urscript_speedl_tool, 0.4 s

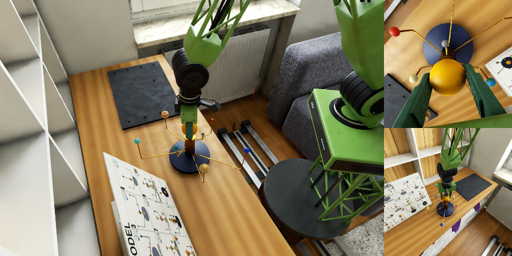R -3 624 543, 0 100 0, -3 0 -100, 53. Base. Camera 786, 1 75 66, 100 -1 0

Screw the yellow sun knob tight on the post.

speedl(in_tool([0.000, -0.001, 0.000, 0.01, -0.01, 1.51]), a=5)
rq_move(150)
set_base([0.000, 0.000, 0.000])
